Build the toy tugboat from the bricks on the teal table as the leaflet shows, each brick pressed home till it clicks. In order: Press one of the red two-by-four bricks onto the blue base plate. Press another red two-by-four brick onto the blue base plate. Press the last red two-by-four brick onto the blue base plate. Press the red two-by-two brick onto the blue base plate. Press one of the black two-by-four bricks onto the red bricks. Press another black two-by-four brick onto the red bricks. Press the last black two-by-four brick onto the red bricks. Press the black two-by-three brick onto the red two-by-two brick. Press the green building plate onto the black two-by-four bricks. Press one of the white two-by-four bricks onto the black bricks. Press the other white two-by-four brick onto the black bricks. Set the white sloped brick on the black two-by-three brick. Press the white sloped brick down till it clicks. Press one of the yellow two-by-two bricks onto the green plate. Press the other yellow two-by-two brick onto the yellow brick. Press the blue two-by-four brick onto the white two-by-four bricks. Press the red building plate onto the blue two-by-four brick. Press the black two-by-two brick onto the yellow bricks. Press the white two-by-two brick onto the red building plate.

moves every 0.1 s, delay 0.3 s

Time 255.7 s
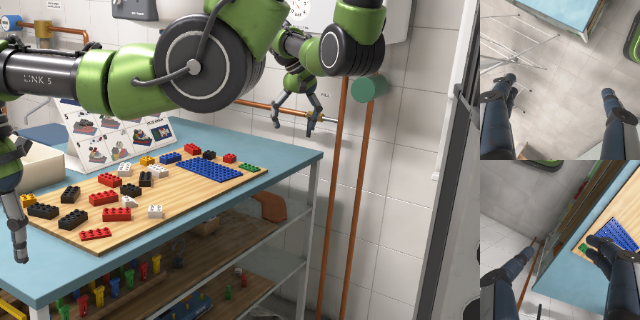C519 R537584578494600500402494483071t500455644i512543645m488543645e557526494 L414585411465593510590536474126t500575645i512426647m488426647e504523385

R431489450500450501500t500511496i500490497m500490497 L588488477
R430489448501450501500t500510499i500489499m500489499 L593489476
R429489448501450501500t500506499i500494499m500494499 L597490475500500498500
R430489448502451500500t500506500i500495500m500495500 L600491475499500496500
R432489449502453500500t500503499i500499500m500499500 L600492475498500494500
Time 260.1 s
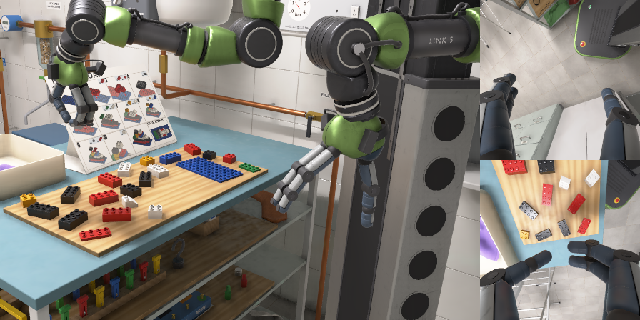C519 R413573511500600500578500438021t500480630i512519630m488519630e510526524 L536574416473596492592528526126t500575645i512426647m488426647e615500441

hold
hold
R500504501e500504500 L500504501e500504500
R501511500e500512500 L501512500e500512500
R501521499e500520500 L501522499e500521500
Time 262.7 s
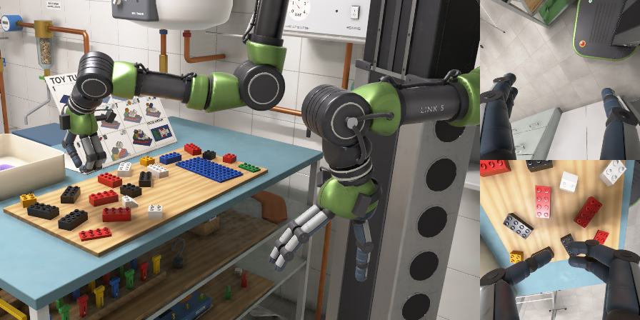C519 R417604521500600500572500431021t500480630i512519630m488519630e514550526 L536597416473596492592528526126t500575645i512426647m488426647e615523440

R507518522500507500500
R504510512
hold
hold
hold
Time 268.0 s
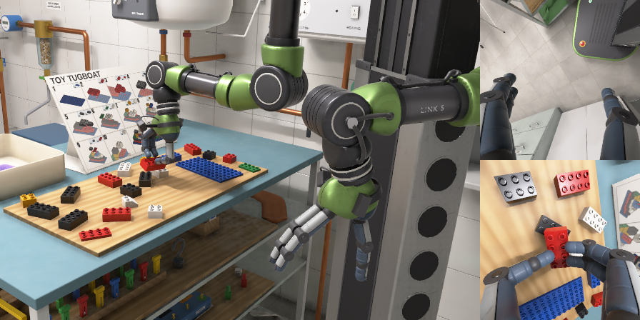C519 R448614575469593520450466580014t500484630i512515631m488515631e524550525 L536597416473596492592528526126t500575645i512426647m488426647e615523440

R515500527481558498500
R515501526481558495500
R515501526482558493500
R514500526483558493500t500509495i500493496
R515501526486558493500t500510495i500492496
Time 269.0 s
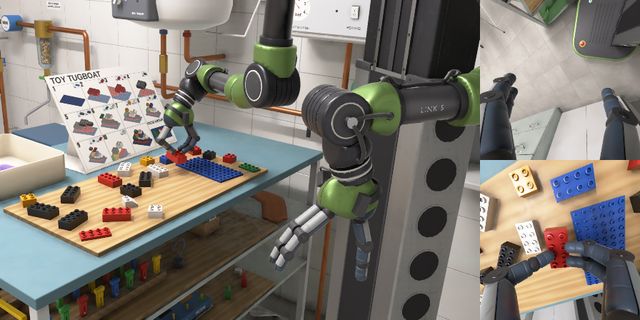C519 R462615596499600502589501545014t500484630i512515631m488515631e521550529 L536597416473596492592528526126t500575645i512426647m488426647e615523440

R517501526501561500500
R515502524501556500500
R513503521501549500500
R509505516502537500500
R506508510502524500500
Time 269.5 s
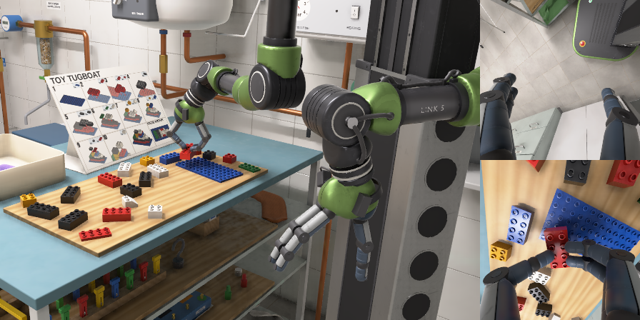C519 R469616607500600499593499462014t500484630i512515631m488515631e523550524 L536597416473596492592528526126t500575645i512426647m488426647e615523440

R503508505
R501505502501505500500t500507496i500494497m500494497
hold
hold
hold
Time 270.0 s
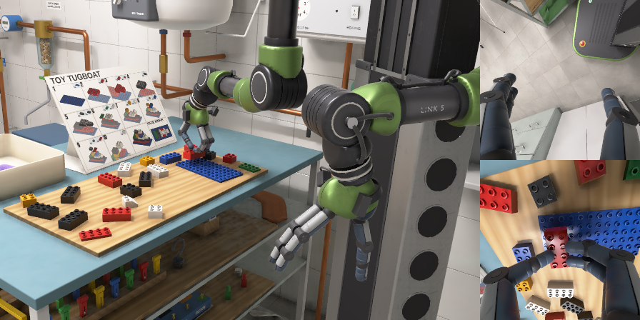C519 R471618611500600500574500433014t500484630i512515631m488515631e524550523 L536597416473596492592528526126t500575645i512426647m488426647e615523440

hold
R501500499
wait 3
R500502499500501500500
R501505499501502500500
R501507499
R501507499
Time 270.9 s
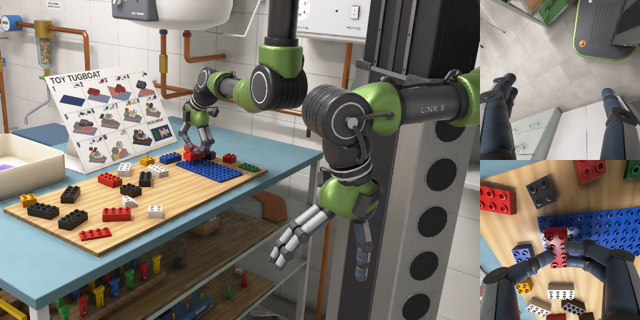C519 R472619611500600500574501433014t500484630i512515631m488515631e524550523 L536597416473596492592528526126t500575645i512426647m488426647e615523440

R500506500
R500505500500500501500
R499504499
R499503498
R500505498
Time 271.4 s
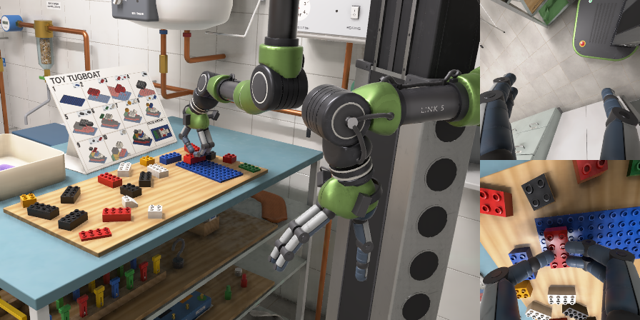C519 R472621611499600501573501431014t500484630i512515631m488515631e524550523 L536597416473596492592528526126t500575645i512426647m488426647e615523440

R500508499t500508496
R500512499t500509495m500493496
R501515499t500510495i500493497m500492496
R501516499
Rt500511494
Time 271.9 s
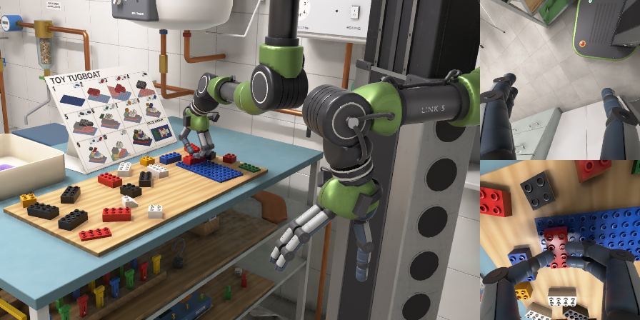C519 R472622611498600502573502431014t500483629i512515630m488515630e524550523 L536597416473596492592528526126t500575645i512426647m488426647e615523440

hold
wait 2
R501507498t500505498i500495499m500495499
R501503498t500500501i500499500m500499500
R501500499t500498500i500501500m500501500
R500498499i500502500m500502500
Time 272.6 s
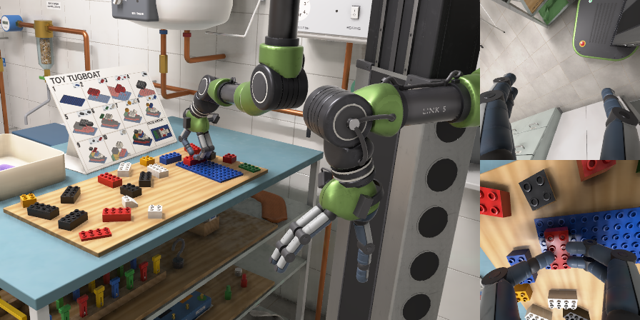C519 R472623611498600502573503431015t500484628i512516630m488516630e523550523 L536598416473596492592528526126t500575645i512426647m488426647e615523440

R500497499
R500496499
R499493498500499500500i500501500
R497490496500497500500t500499501
R488488489500489500500i500501501m500501501
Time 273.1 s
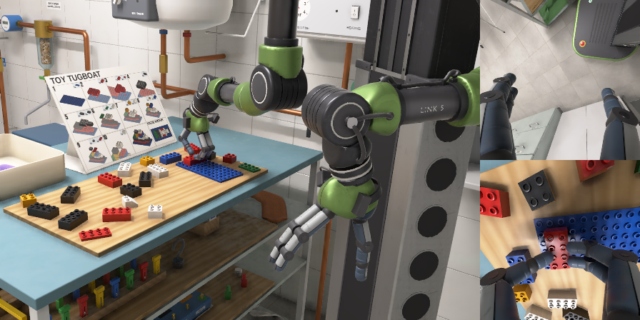C519 R472623611499600501573502432018t500482628i512517630m488517630e524550523 L536597416473596492592528526126t500575645i512426647m488426647e615523440

R478488480500479499500t500498502
R465491468500467499500
R454494458500457499500
R447497452500450500500
R443498448499446500500
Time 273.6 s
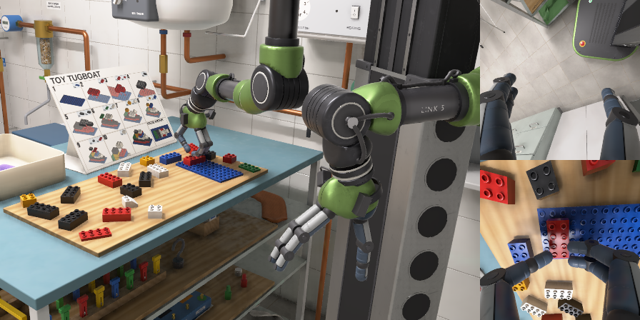C519 R466619606500600501585501447021t500481629i512518631m488518631e524550522 L536597416473596492592528526126t500575645i512426647m488426647e615523440

R441498447499445500500
R440497447499444500500
R441498447499445500500
R443498448498447500500
R448498452498453500500
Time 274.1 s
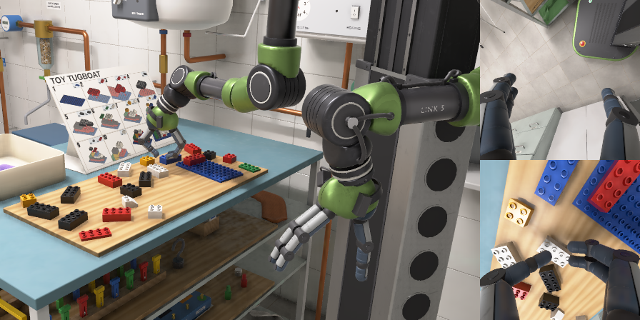C519 R445618588501600501600499509021t500480630i512518631m488518631e520550528 L536597416473596492592528526126t500575645i512426647m488426647e615523440

R454497458498459501500
R465498468498469501500
R477498478499479501500
R488498488499489500500
hold
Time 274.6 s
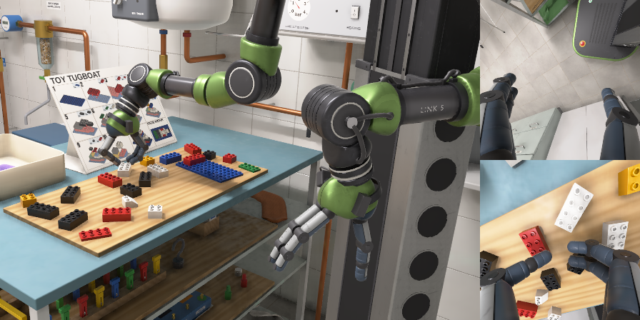C519 R423617570500600501572499569021t500480630i512518631m488518631e506548537 L536597416473596492592528526126t500575645i512426647m488426647e615523440

R499499498
R500500499
hold
hold
hold
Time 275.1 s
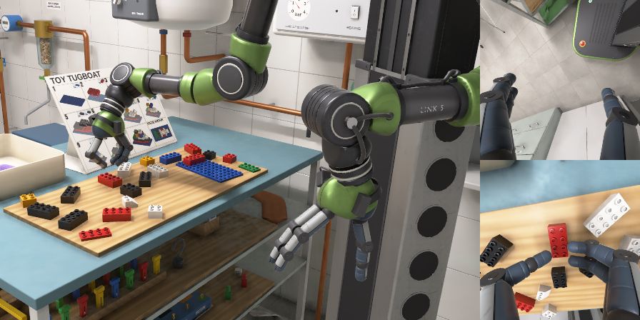C519 R418617566500600500562500579021t500480630i512518631m488518631e503547538 L536597416473596492592528526126t500575645i512426647m488426647e615523440

R501506500
R501512500500499500500
R501516500
R501517500
R500514500
R500511500t500504500i500496500m500496500
Rt500505500i500495500m500495500
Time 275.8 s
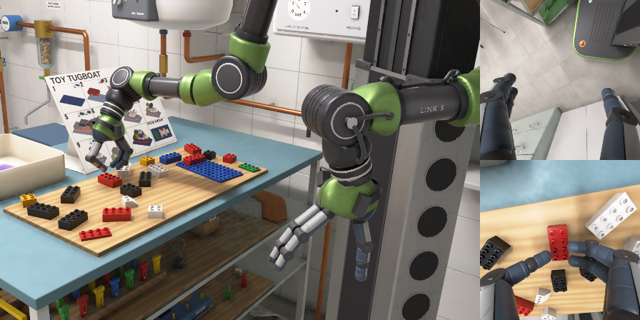C519 R418621566500600500561500579021t500480630i512518631m488518631e502547538 L536597416473596492592528526126t500575645i512426647m488426647e615523440

R501503499t500505500i500495500m500495500
R501502499t500505500i500498500m500498500
Rt500502499i500498499m500498499
Rt500506496i500495497m500495497
Rt500509494i500492496m500492496
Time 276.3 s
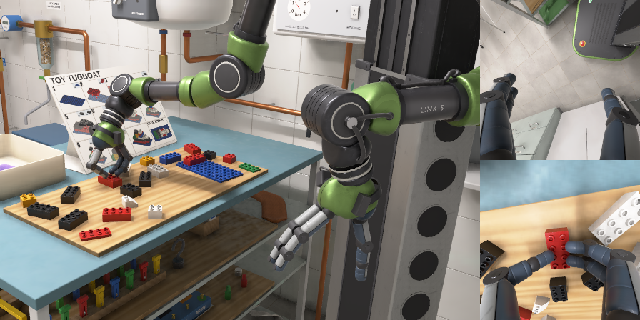C519 R418624566500600500561500579015t500484630i512516631m488516631e501547539 L536597416473596492592528526126t500575645i512426647m488426647e615523440

Rt500510494i500491496
hold
R501499500
R502493500
R505485502
R511475506t500508495i500492496m500493497
R525473514t500507496i500493496m500495497
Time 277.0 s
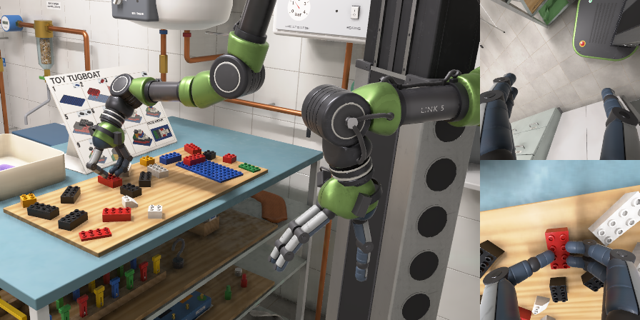C519 R418624566500600500561500579014t500484629i512516631m488515631e501547539 L536597416473596492592528526126t500575645i512426647m488426647e615523440

R542477525500499500500
R557485534m500494497
R566491540500499500500t500509495i500492496m500493497
R570495543500500500500t500510494
R572497544501502500500
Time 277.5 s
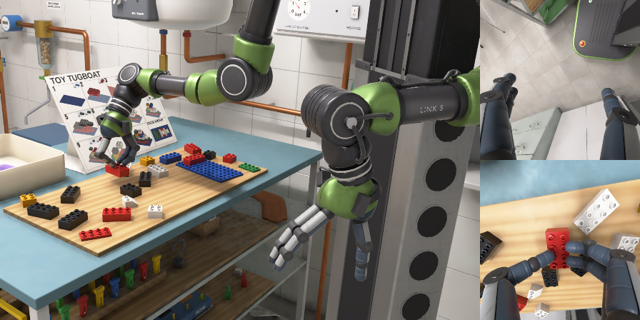C519 R427616571500600500561500579014t500484629i512516631m488515630e509549536 L536597416473596492592528526126t500575645i512426647m488426647e615523440

R573497545501503499500
R573498544501505499500
R568498541500505499500
R561500536500505499500
R547502529500504499500
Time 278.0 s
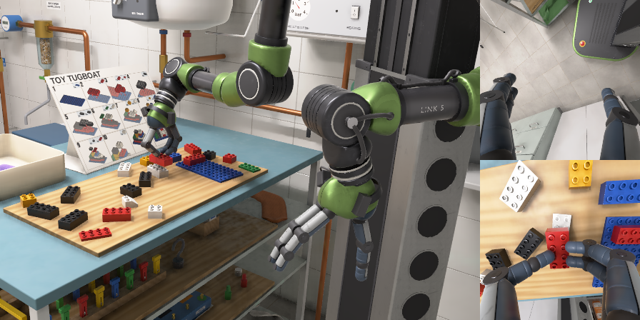C519 R456614588499600500562501578014t500484629i512516631m488515631e518550532 L536597416473596492592528526126t500575645i512426647m488426647e615523440

R532505520
R517505511
R508504504t500508495m500494497
R503501501501501499500t500507496i500494497m500495498
hold
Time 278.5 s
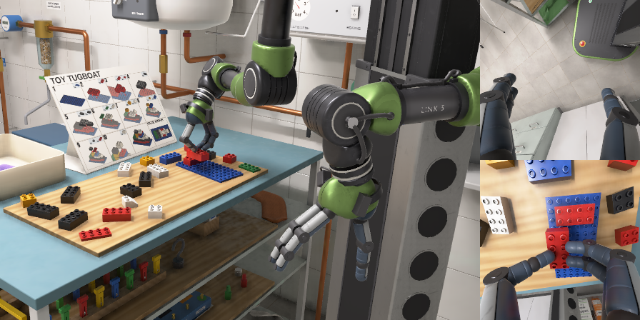C519 R477614600499600499567501575014t500484629i512516631m488515631e519550533 L536597416473596492592528526126t500575645i512426647m488426647e615523440

hold
hold
hold
hold
hold
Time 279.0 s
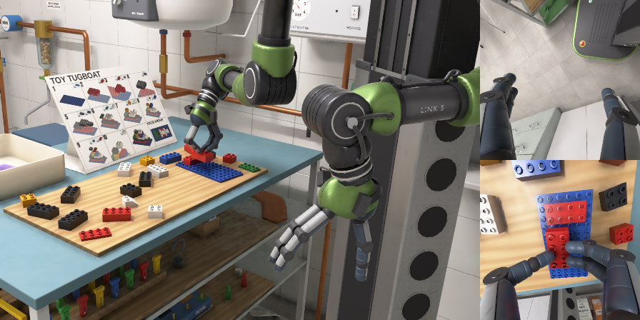C519 R478615601500600500567500574014t500484629i512516631m488515631e519550533 L536597416473596492592528526126t500575645i512426647m488426647e615523440

hold
R500503500499498500500
R500506500499496500500
R500509500
R499510500
R499509500
R499508500
R499507500
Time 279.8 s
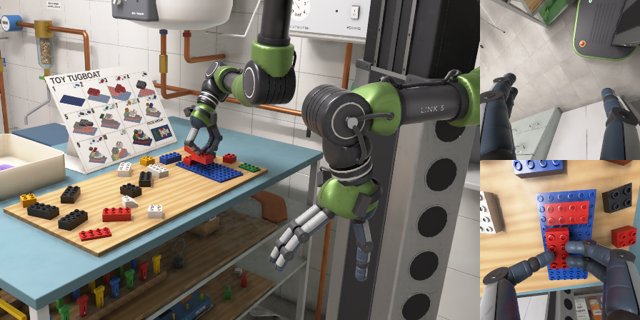C519 R478618601500600499565501576014t500484629i512516631m488515631e519550534 L536597416473596492592528526126t500575645i512426647m488426647e615523440

R499507500
R500506500
R500505500
R500504500
R499503500
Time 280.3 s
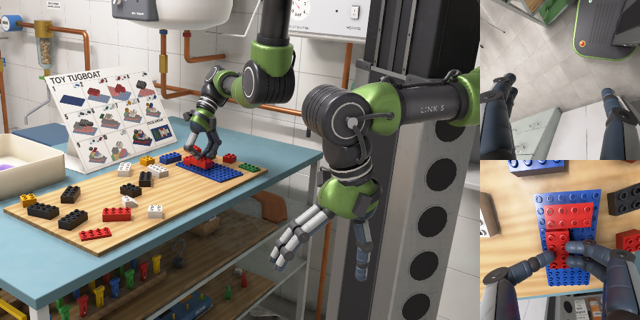C519 R478621601500600499565501576014t500484629i512516631m488515631e518549535 L536597416473596492592528526126t500575645i512426647m488426647e615523440

R500505500
R500508499i500493496
R501512499t500508496i500492496m500494498
R500515499t500510495m500494498
R501515499m500494498
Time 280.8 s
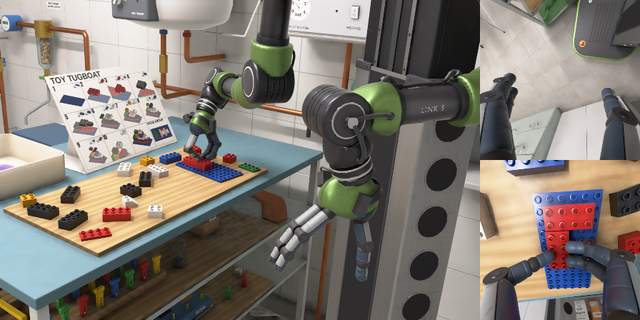C519 R478622601500600499565501576014t500484629i512516631m488515630e518549536 L536597416473596492592528526126t500575645i512426647m488426647e615523440

R500513499m500492497
Rm500492497
hold
hold
R500507499t500505498i500495499m500496499
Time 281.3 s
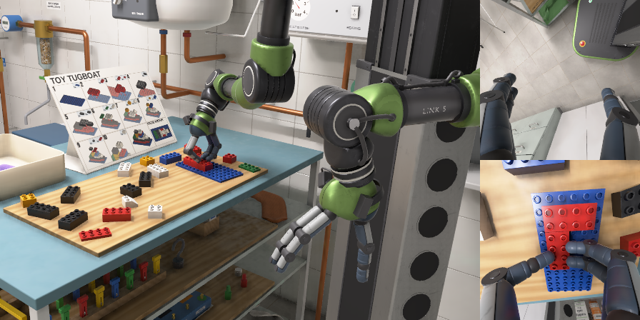C519 R478623601499600500565501576015t500484627i512516630m488516629e518549536 L536598416473596492592528526126t500575645i512426647m488426647e615523440

R501503499t500500501i500499500m500499500
R500500499t500498500i500501500m500501500
R500498499i500502500
R500497499
R500496499
R500493500t500500501m500501501
R499490503500501500500t500499501i500501500m500502501
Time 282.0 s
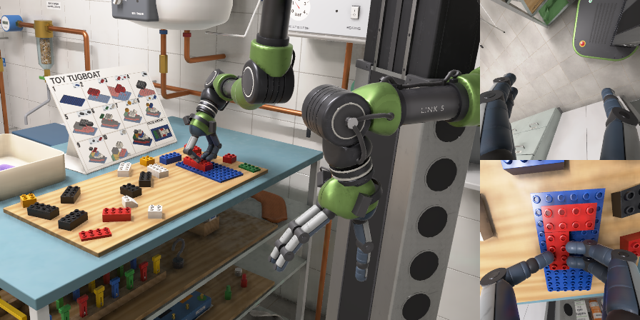C519 R478623601500600499565501576017t500482627i512517630m488516629e518550536 L536597416473596492592528526126t500575645i512426647m488426647e615523440

R496488514500503500500t500499502
R493487527500506500500
R488490543500510500500t500499501
R484493557500513500500
R481496565500515500500
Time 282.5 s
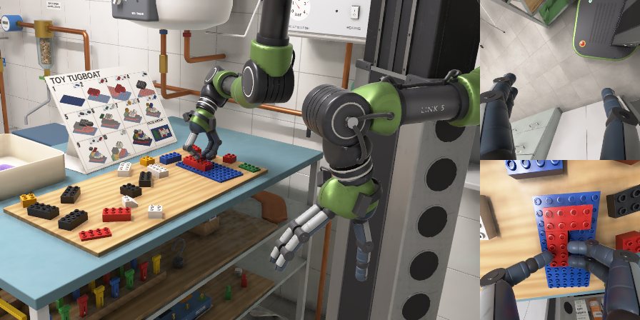C519 R477620603500600499566501575020t500481629i512518630m488518630e517549538 L536597416473596492592528526126t500575645i512426647m488426647e615523440

R481497568501515500500
R482497563501514500500
R484496555501512500500
R488496541501509500500
R492497528501506500500
